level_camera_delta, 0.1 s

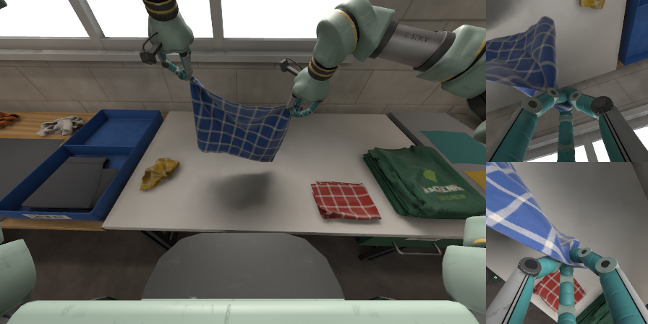R 170 286 463, -6 93 36, 93 -7 35, 0, tips 0 -5 147, 8 6 148, -6 3 148. L -168 183 490, -8 92 38, -98 0 -20, 0, tips 0 5 148, 4 -4 148, -9 -7 149. Base. Head 0 49. Camera 1428, 0 75 66, 100 0 0

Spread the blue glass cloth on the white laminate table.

R522470513501494488525t500521486i472483478m526485479 L509524504505492491529t500476485i474517478m529519478 B500500500
